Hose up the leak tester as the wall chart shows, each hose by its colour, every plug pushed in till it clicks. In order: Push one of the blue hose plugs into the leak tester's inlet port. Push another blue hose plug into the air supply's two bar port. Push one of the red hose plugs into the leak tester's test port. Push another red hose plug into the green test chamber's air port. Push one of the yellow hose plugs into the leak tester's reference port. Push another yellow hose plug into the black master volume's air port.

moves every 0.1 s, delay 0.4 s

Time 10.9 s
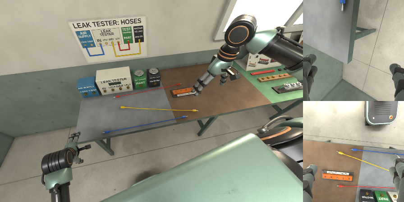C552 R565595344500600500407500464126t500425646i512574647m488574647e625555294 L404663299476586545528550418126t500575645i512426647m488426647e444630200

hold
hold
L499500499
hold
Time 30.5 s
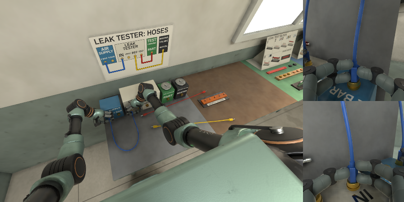C552 R465677360454587481420450468008t500486630i512511631m488511631e526614301 L431676347548587515418550472007t500514630i512491631m488489631e428613265

R501499497
R501499499 L501498497
L501498498
R500499499
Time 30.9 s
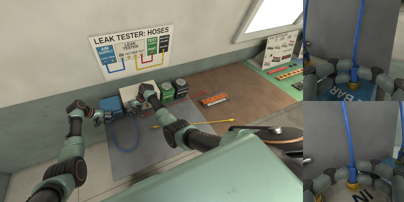C552 R466676358453587482420450468008t500486630i512511631m488511631e527616297 L432676344547587516418550472007t500514630i512491631m488489631e430615260

hold
hold
Rt500511493i500491495m500491495 Lt500489493i500507497m500510494
Rt500501500i500499500m500499500 Lt500499500i500501500m500501500
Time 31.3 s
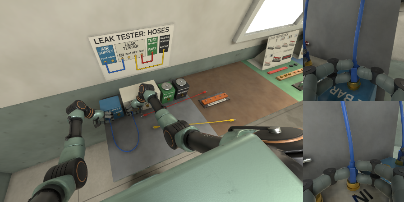C552 R466676357453587482420450468008t500486630i512511631m488511631e528616296 L432676344547587516418550472007t500514630i512491631m488489631e431616259

Rt500498500i500501500m500501500 Lt500502500i500499500m500499500
Rt500497500i500503500m500503500 Lt500503500i500497500m500497500
Rt500496500i500504500m500504500 L501500498t500504500i500495500m500496500
Rt500493501i500509500m500508500 Lt500507500i500490500m500492500
Rt500494500 Lt500505499i500491499m500493499
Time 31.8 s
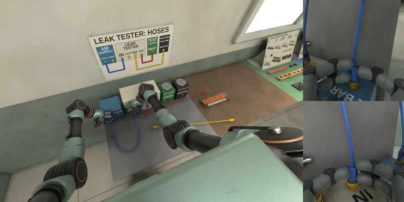C552 R466676357453587482420450468009t500485630i512511632m488512631e528616296 L432676344547587516418550472008t500515631i512491631m488489632e430616259

Rt500497500i500505500
Rt500500499i500501499 Lt500500499
Li500499500
hold
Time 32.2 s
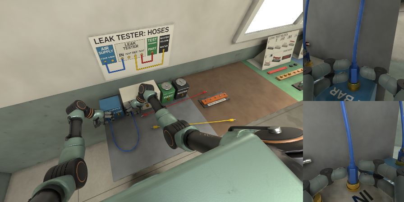C552 R466677357453587482420450468020t500480630i512517631m488517631e528616296 L432676344547587516418550472019t500520630i512485631m488483631e431616259

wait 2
R505491499t500498500i500502500m500502500 L497491496t500502500i500498500m500498500
R511482500 L494482493
R521475501500503500500i500502500m500501500 L488475488500497500500
R529472502500507500500 L484472484500493500500
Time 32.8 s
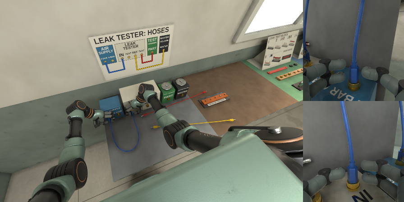C552 R466676357453587482420450468024t500479629i512520630m488520631e527616296 L432676344547587516418550472024t500521629i512480630m488480631e431616259

R531476502501512500500 L484476482500487500500
R529482502501516501500 L487482483500483499500
R527487502500517500500 L488487484500482499500
R527489503500518500500 L487489485500481499500
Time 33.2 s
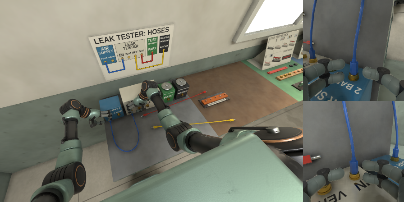C552 R474667358453587485418450472028t500477629i512522631m488522631e533619293 L427667339546587518419550468028t500523629i512478630m488478631e429619254

R526492503500518500500 L489492486500482499500
R526493503501518500500 L490493486500482499500
R524494503501517500500 L490494486500482500500
R525495502501518501500 L489495486500481500500
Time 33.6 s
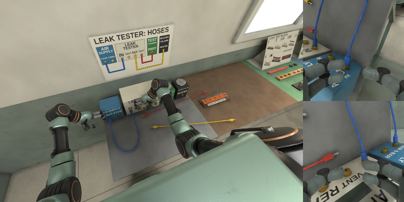C552 R485661360450587498414450492028t500477629i512522631m488522631e543624288 L421661333541586530431550449028t500523629i512478630m488478631e427624243

R523496502501518501500 L490496487500482499500
R523497502501518500500 L491497487500481499500
R523498502501518500500 L491498487500481500500
R523498503501518500500 L491499487501481500500
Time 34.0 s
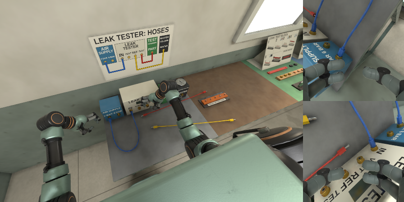C552 R494659362451587510414450511028t500477629i512522631m488522631e550626284 L417659329533586538445551434028t500523629i512478630m488478631e426626235

R522499502500518500500 L492499487501481500500
R521500502500518500500 L492499488500482500500
R520501502501518500500 L492500489500481500500
R519501502501518500500 L492501490500481500500
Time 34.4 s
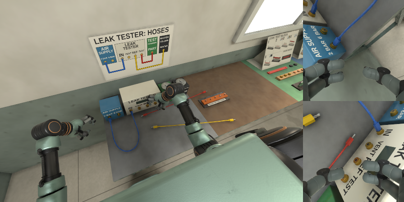C552 R505658364456586525422449536028t500477629i512522631m488522631e561628278 L412658323520586547469551420028t500523629i512478630m488478631e426629223

R518501502501518500500 L494502490500481500500
R517501502501518500500 L494502490500481500500
R516503501501518500500 L494502491500481500500
R514503501501518500500 L495503492500482500500
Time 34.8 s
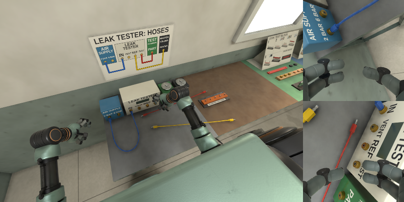C552 R514659365464586536434449555028t500477629i512522631m488522631e567628274 L408658319507586551492551415028t500523629i512478630m488478631e428630217

R511504501501518500500 L497504493500482500500
R509504501501518500500 L497504494500481500500
R505504500501515499500 L498503497501484500500
R503503499500511499500 L500503498500489500500
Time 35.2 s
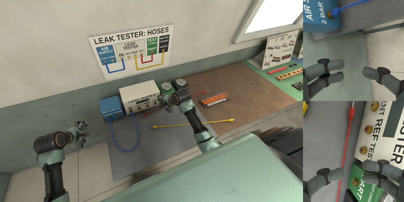C552 R521660366474585545450448570028t500477629i512522631m488522631e568629270 L405659316493586551515551416028t500523629i512478630m488478631e434631213

L500502499500494500500
L500500499
R500499499501500500500
hold
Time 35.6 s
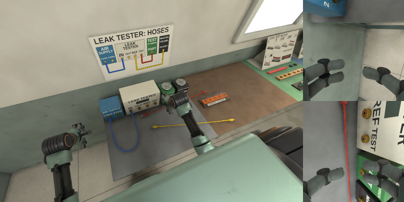C552 R523661367484585550465448578028t500477629i512522631m488522631e564630267 L404661314483586549533552421028t500523629i512478630m488478631e440631214

R500499499
hold
hold
R500499500
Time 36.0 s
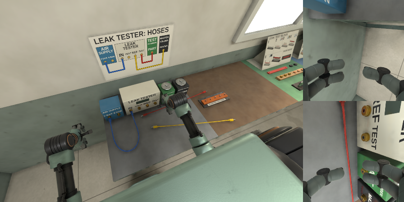C552 R524662367486585551467447579028t500477629i512522631m488522631e563630266 L404662314481586548536552422028t500523629i512478630m488478631e443631214

hold
hold
R500499499
hold
hold
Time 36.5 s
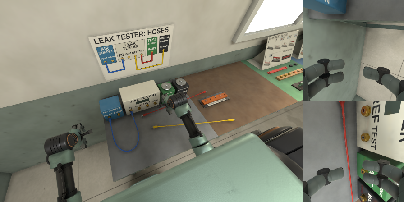C552 R524662367486585551467447579028t500477629i512522631m488522631e563630266 L404661314481586548536552422028t500523629i512478630m488478631e443631214

B500498500
B500491500
B501481500
B502470500
B502460500
B502451500
B503444500
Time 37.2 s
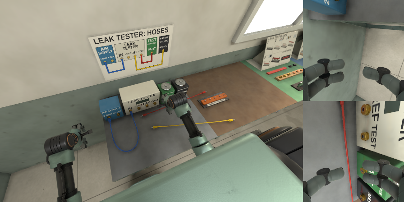C552 R524661368487585551467447578028t500477629i512522631m488522631e564630267 L405662314482586548536552422028t500523629i512478630m488478631e445631215

B504439500
B504435500
B503431500
B503430500
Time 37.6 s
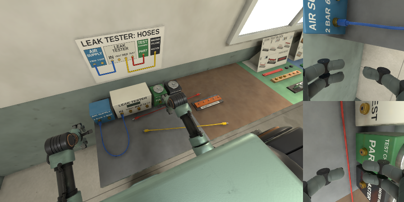C552 R524662367486585551467447578028t500477629i512522631m488522631e563630267 L404662314481586548536552422028t500523629i512478630m488478631e444631214

B504431500
B504432500
B503435500
B503442500
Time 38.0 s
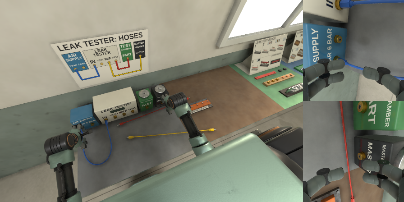C552 R524662367486585551467447579028t500477629i512522631m488522631e560630265 L404662314481586548536552422028t500523629i512478630m488478631e440631212

B503447500
B502454500
B502463500
B501472500
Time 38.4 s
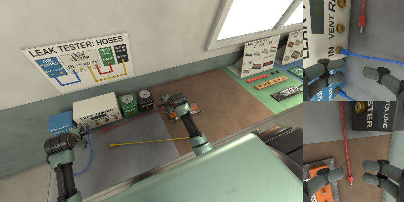C552 R523662367486585551467447579028t500477629i512522631m488522631e559630264 L404661314481586548536552422028t500523629i512478630m488478631e439631212

B501482500
hold
hold
hold
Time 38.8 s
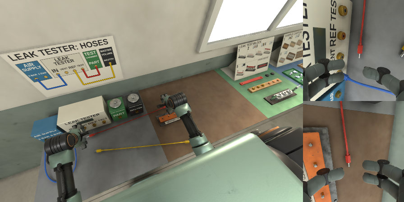C552 R523662367486585551467447579028t500477629i512522631m488522631e561630266 L403661314481586548535552422028t500523629i512478630m488478631e442631213

hold
hold
R502500500
hold
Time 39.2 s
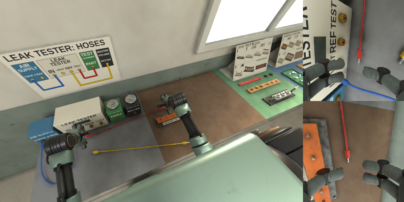C552 R524662367486585551467447579028t500477629i512522631m488522631e563630266 L404662314481586548536552422028t500523629i512478630m488478631e443631214

hold
hold
L499504499497500499500t500507501i500493500m500493500
L499509500493500497500t500513504i500484507m500485507
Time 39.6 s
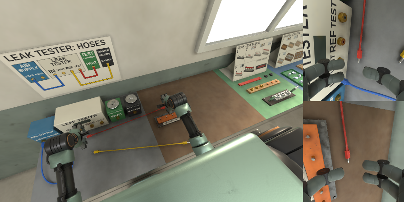C552 R523662367486585551467447579028t500477629i512522631m488522631e562630266 L404661314481586548536552422028t500523629i512478630m488478631e443631214

L498514501488500495500t500516512i500478516m500478516
L497517502485500494500t500524515i500475514m500476514
L497518502483500494500t500519511
L497518501483500493500m500492502
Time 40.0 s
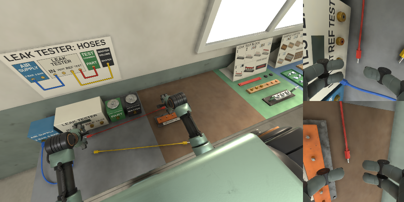C552 R524662367486585551467447578028t500477629i512522631m488522631e563630267 L404664314483588544537547420040t500529631i512472632m488472632e442631217

L498518501483500493500
L497519501484500494500
L498518500487500495500
L499517500489500496500
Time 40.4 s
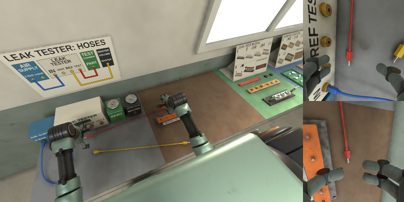C552 R524662367486585551467447579028t500477629i512522631m488522631e563630266 L403672314492597522540523411087t500553646i512448646m488448646e436630229

L500514500t500501500
L500511500498500499500m500498500
L500507498
L501503497m500497500
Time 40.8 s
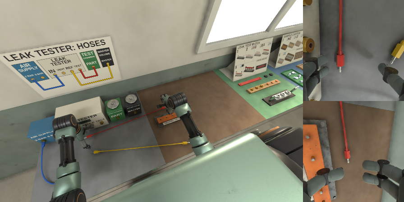C552 R524662367486585551467447579028t500477629i512522631m488522631e563630266 L402679314499600504541504409088t500553645i512448646m488448647e432627237

L503501491
L506500486m500499500
L508499481
L509499480m500501500
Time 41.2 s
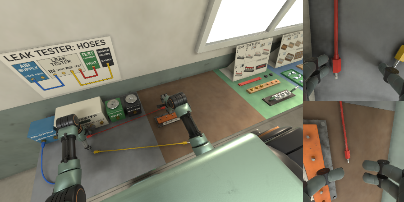C552 R524662367486585551467447579028t500477629i512522631m488522631e563630266 L402684314500600500541500409090t500554646i512448646m488447647e432626240

L509499481
L507498486
L503494492
L500489499
